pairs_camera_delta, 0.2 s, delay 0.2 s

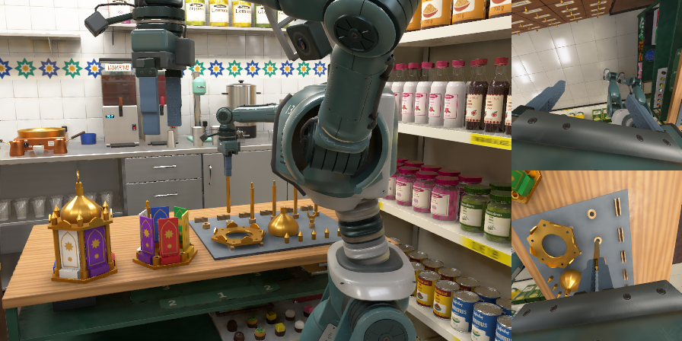R -102 8 1684, 1 98 18, -34 -17 93, 7. L -130 -69 653, 1 98 19, 7 -19 98, 110. Base. Camera 538, -1 -98 -19

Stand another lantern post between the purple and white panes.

R: position x=-40 y=-51 z=-59 rotation rx=-0.1 ry=+0.0 rz=+0.1 grip=-7 | L: position x=+0 y=+0 z=+0 | base forward=+0 left=+0 turn_left=+0.0
